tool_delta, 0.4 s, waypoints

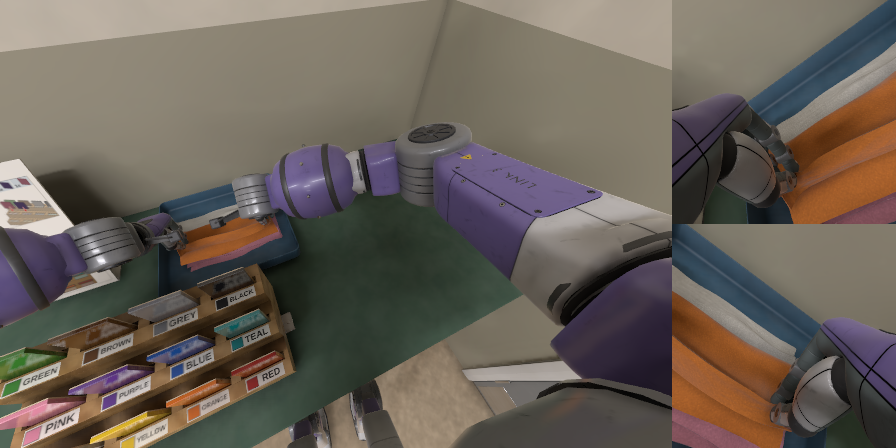R -201 487 361, -1 100 3, -42 -3 91, 0, tips 13 36 124, 18 48 125, 4 47 125, -13 47 122. L -387 487 279, -2 100 4, 42 5 -91, 0, tips 16 -44 122, 23 -56 125, 4 -53 124, -12 -50 122. Base. Head -15 55. Camera 541, 0 82 57, 100 0 0

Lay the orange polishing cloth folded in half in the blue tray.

R501495511501500500500t504519493i502489495m501495498r500500500 L500504511500500500500t501485493i497512495m501503499r500499500 B500500500 E501500
